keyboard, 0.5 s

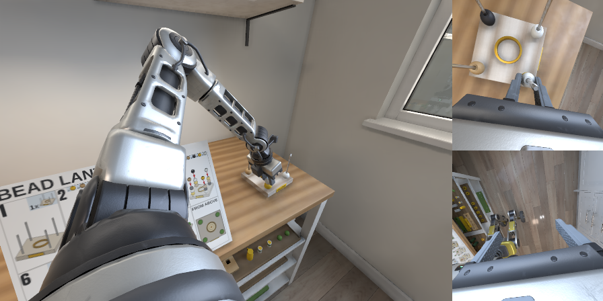R 399 20 -276, 0 100 0, 47 0 -88, 110. L 158 395 476, 33 91 24, 59 0 -81, 26. Base. Head 62 30. Camera 466, 0 50 87, 100 0 0

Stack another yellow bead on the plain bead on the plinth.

L> r6 z13
